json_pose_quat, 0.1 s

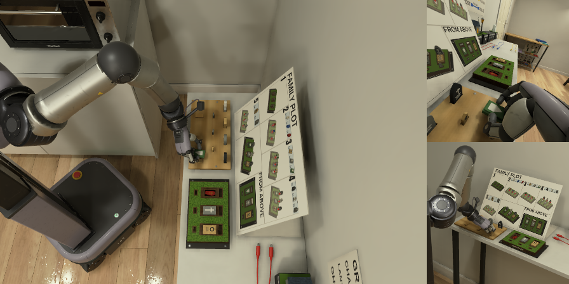R 377 -419 31, 31 -45 -83, -84 -55 -1, 11, tips 14 22 91, 14 55 92, 6 37 54, -8 34 50. Base. Camera 65 -764 1065, 32 30 -90, 68 -74 0
{"arm": {"position": [0.377, -0.419, 0.031], "rotation": [0.131, 0.841, -0.459, 0.256], "gripper": 0.011, "thumb": [0.014, 0.022, 0.091], "index": [0.014, 0.055, 0.092], "middle": [0.006, 0.037, 0.054], "ring": [-0.008, 0.034, 0.050]}, "base": [0.000, 0.000, 0.000]}

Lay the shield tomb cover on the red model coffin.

{"arm": {"position": [0.348, -0.465, 0.040], "rotation": [0.103, 0.855, -0.443, 0.250], "gripper": 0.000, "thumb": [0.014, 0.029, 0.088], "index": [0.015, 0.049, 0.089], "middle": [0.006, 0.036, 0.054], "ring": [-0.008, 0.034, 0.048]}}
